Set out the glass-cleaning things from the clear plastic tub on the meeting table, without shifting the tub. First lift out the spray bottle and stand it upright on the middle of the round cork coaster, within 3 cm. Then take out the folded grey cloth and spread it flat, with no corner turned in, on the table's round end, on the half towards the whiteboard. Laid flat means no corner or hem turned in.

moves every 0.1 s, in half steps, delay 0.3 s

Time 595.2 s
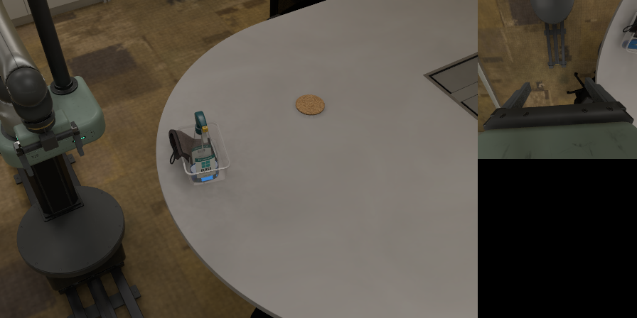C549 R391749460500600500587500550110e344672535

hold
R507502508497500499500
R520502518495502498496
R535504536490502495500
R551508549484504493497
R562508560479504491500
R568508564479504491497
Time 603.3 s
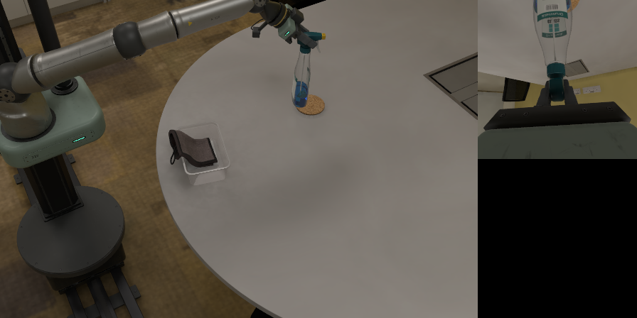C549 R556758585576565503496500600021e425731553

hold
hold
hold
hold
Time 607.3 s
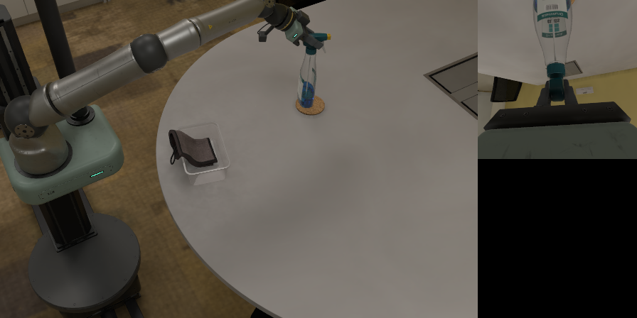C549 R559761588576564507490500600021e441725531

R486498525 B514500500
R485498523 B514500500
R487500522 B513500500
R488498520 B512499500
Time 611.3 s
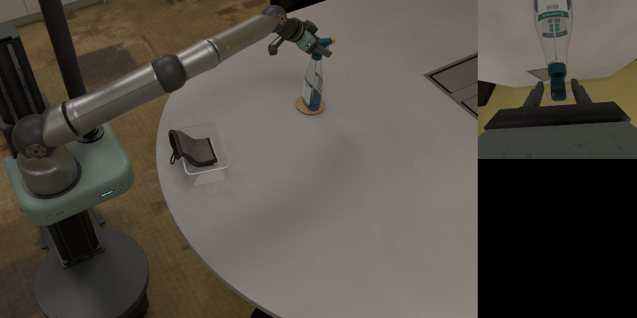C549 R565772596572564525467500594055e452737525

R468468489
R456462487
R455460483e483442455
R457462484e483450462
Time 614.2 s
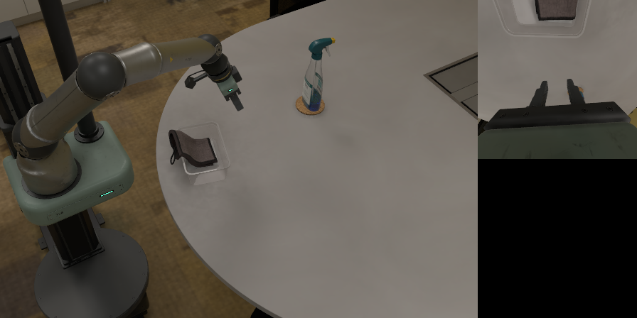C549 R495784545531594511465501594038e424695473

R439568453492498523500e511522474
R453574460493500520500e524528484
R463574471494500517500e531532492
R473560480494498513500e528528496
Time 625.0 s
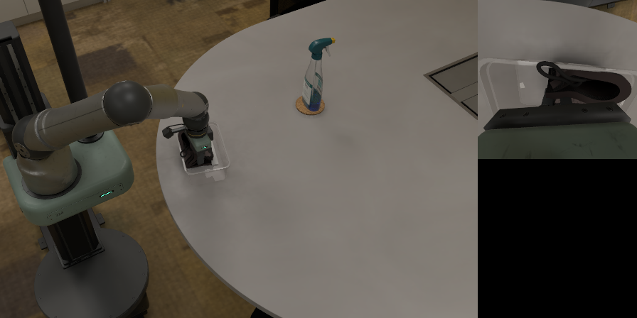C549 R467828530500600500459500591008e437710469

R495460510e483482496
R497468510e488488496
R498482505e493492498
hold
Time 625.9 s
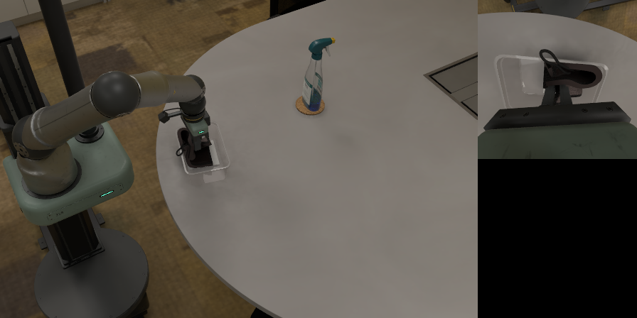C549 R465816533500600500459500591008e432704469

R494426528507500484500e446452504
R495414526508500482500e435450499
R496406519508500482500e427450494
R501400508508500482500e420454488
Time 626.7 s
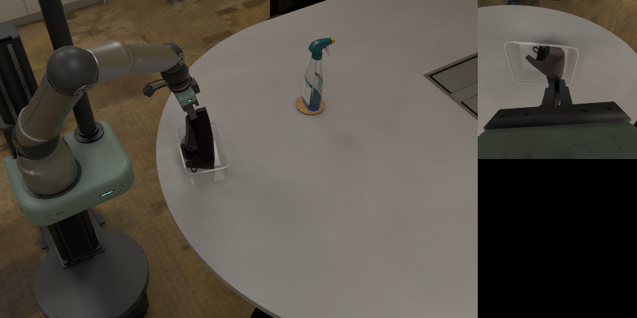C549 R464787541520598509459500591008e410686468

R522400479509500484500
R537426462506500489500
R555456447503500492500
R562480438
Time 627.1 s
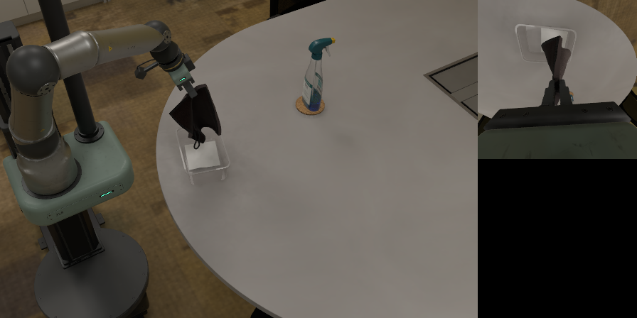C549 R466764539534593514459501591008e394682462

R563494435e521526464
R565500434e525528465
R563502435e525528469
R561500436
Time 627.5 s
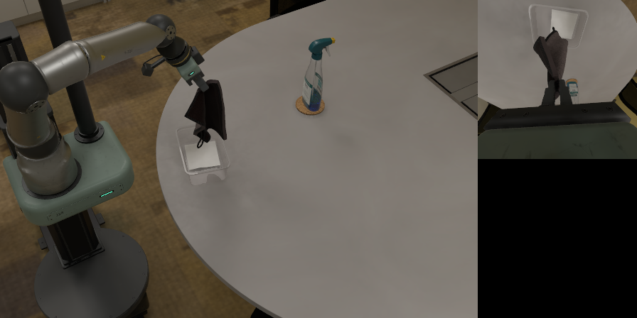C549 R476753529540590518459500591008e392686453

R563500435
R563500435
R561500436e527532477
R562500438e530536478
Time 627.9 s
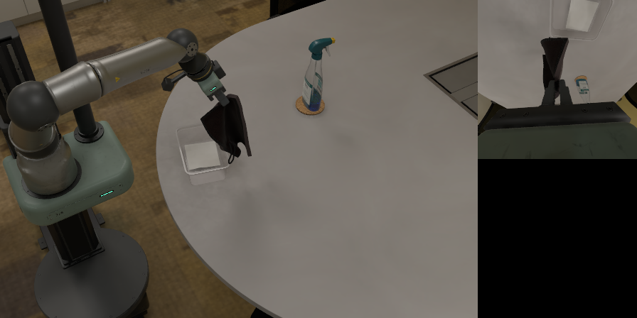C549 R490753514539590518459500591008e398692446

R563500435e532534483
R564500437
R563500435
R561500436
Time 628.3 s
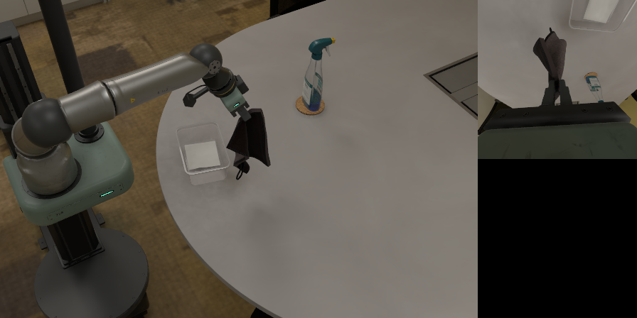C549 R504753500539590518459500591008e404699441

R561500436e538536494
R562500438e542538497
R558500439e539534502
R547500454
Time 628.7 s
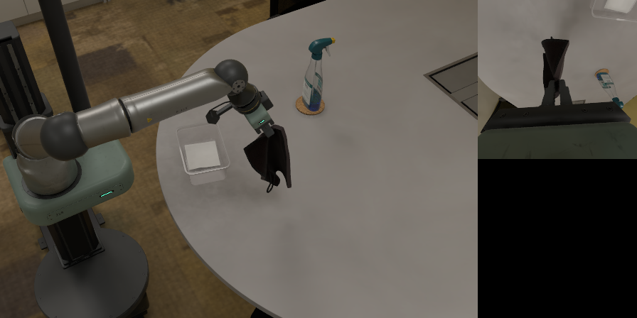C549 R518753486539590518459500591008e412706439

R533502468
R515500483
R504498494
hold
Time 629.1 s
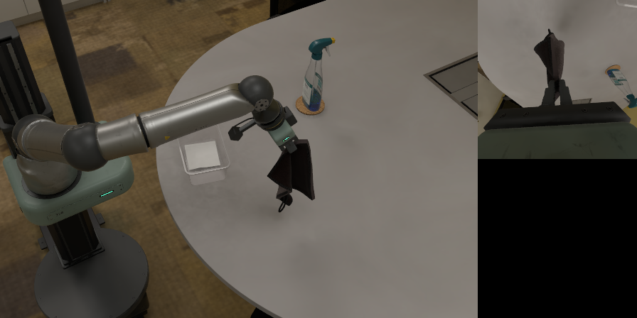C549 R530753473539590518459500591008e421714440

hold
hold
hold
hold
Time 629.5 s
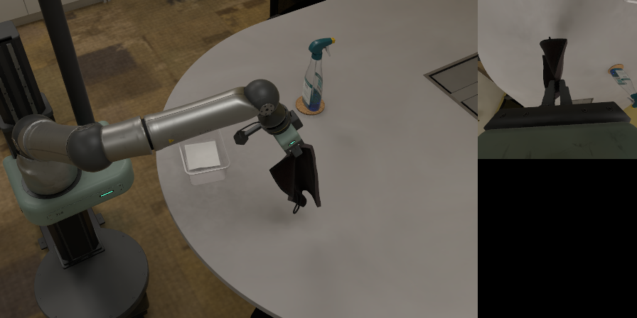C549 R532753471540590517459500591008e422715440

hold
hold
hold
hold
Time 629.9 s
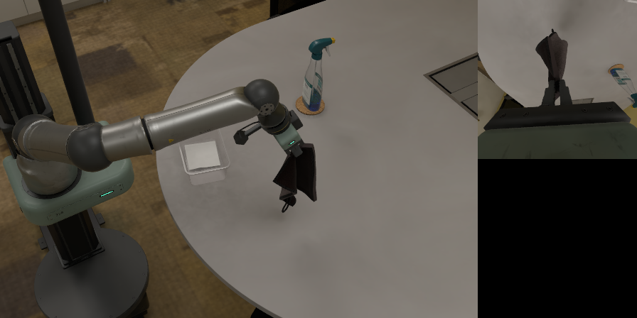C549 R532753471540590517459500591008e422715440

hold
hold
hold
hold
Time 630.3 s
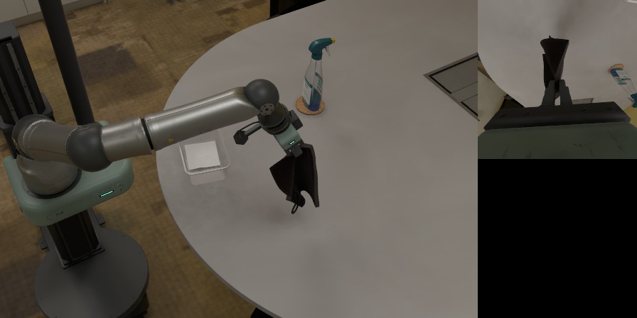C549 R532753471540590517459500591008e422715440

hold
hold
hold
hold
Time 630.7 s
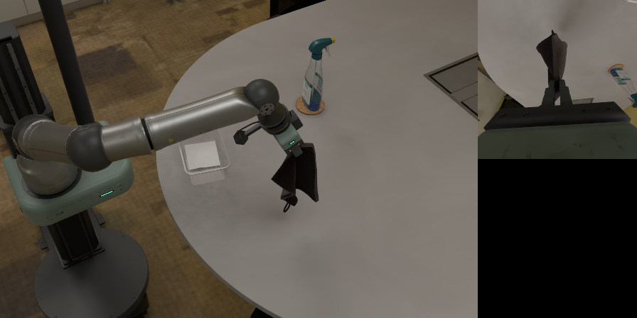C549 R532753471540590517459500591008e422715440

hold
hold
hold
hold
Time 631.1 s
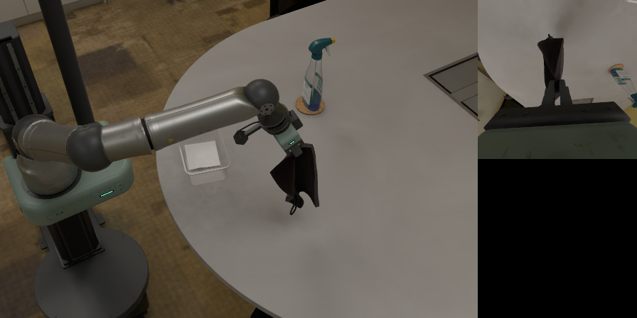C549 R532753471540590517459500591008e422715440

hold
hold
hold
hold
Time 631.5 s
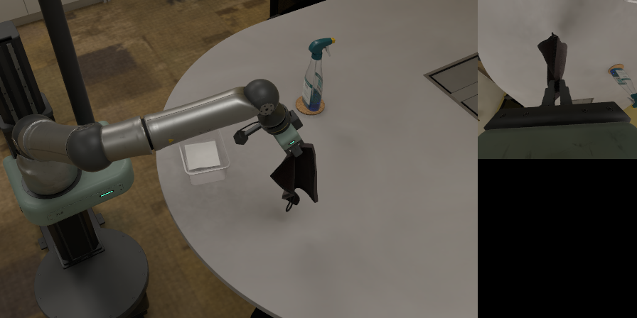C549 R532753471540590517459500591008e422715440

hold
hold
hold
hold
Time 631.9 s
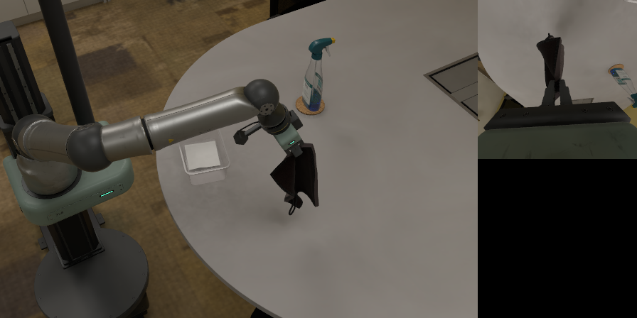C549 R532753471540590517459500591008e422715440

hold
hold
hold
hold
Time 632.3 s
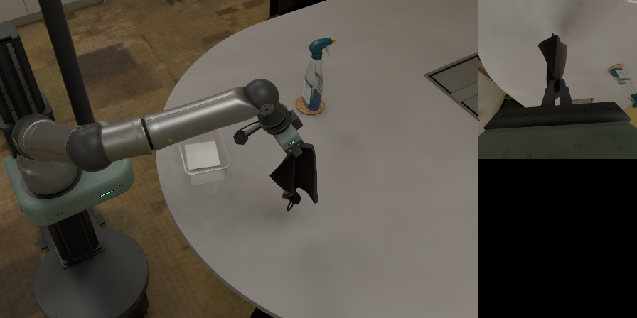C549 R532753471540590517459500591008e422715440

hold
hold
hold
hold
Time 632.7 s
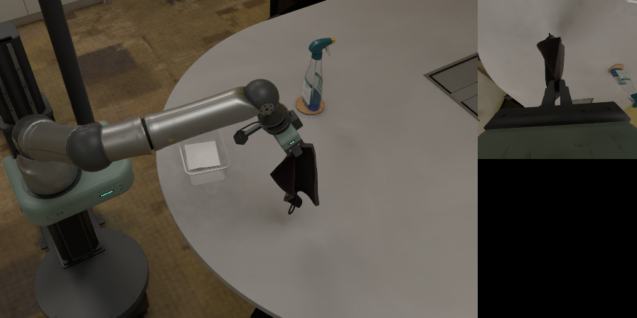C549 R532753471540590517459500591008e422715440

hold
hold
hold
hold
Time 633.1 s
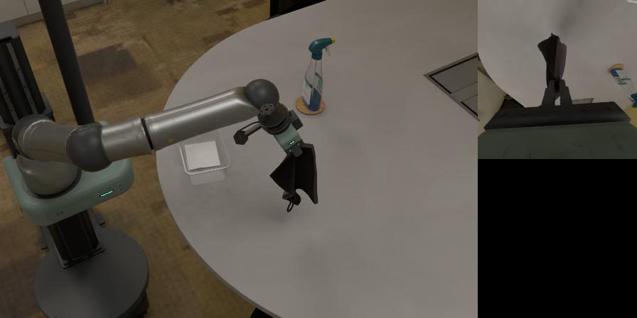C549 R532753471540590517459500591008e422715440

hold
hold
hold
hold
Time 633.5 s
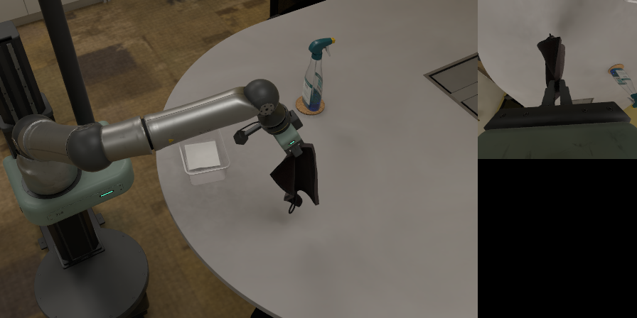C549 R532753471540590517459500591008e422715440

hold
hold
hold
hold
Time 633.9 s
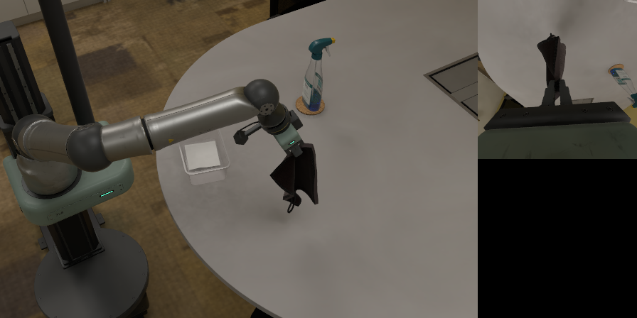C549 R532753471540590517459500591008e422715440

hold
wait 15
B504500500
B514500500
B527499500
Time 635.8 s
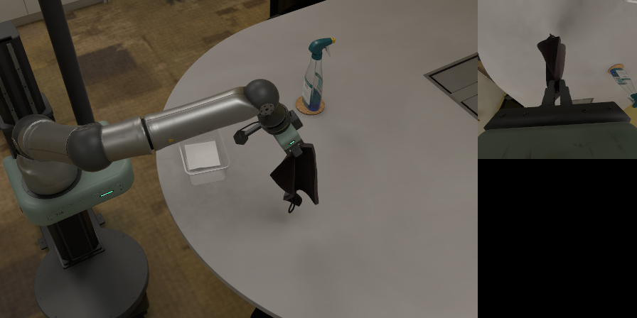C549 R532753471540590517459500591008e422715440

B539499500
B549499500
B556499500
B561499500
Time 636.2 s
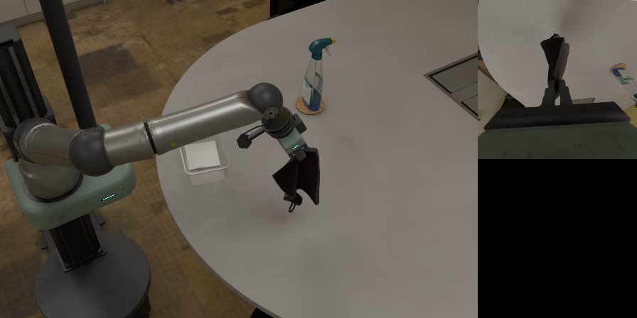C549 R535753466540590517459500591008e425714435

B563499501
B561499501
B557498500
B551499500
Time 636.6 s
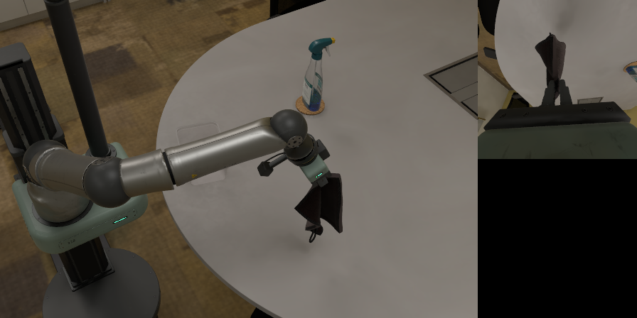C549 R547753445540590517459500591008e437715414

B543500500
B532499500
B520499500
hold
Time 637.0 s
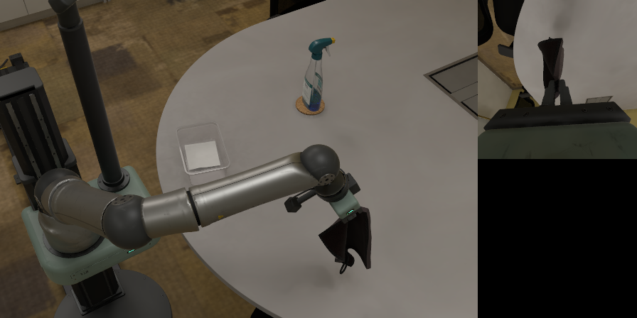C549 R559753422540590517459500591008e449715391

hold
hold
hold
hold
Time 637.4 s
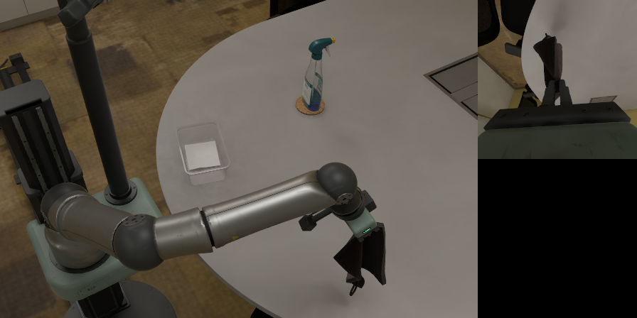C549 R564753414539590518459500591008e454715383

hold
hold
hold
hold
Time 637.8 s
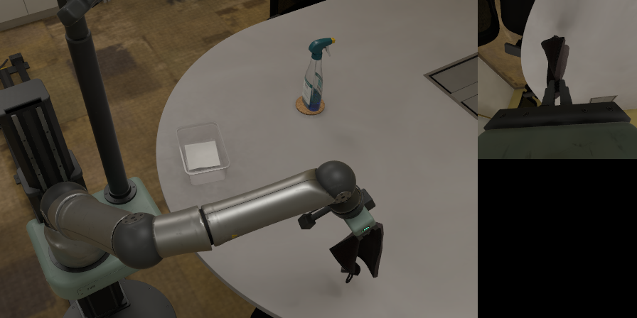C549 R564753414540590517459500591008e454715383

hold
hold
hold
hold
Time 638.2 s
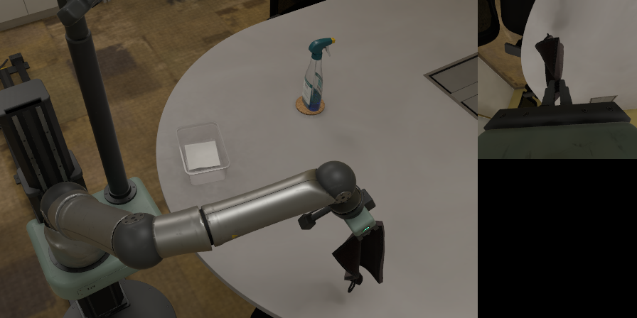C549 R564753414540590517459500591008e454715383

hold
hold
hold
hold
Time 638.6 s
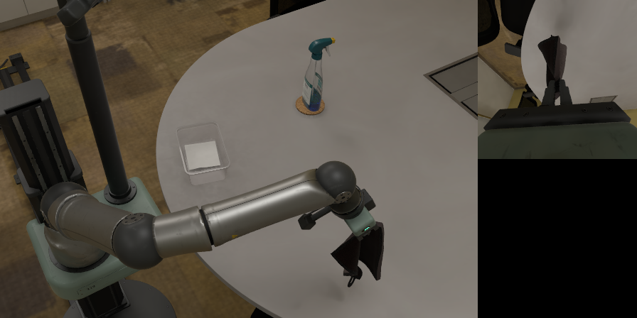C549 R564753414540590517459500591008e454715383

hold
hold
hold
hold
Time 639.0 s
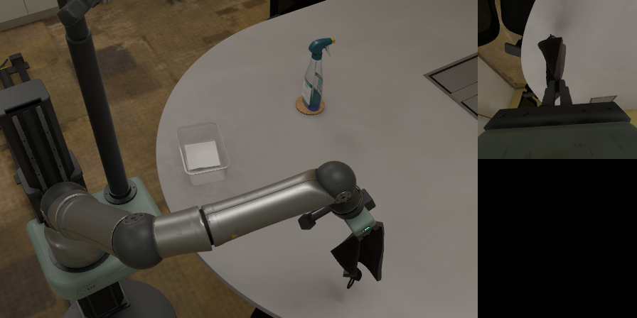C549 R564753414540590517459500591008e454715383

hold
hold
hold
hold
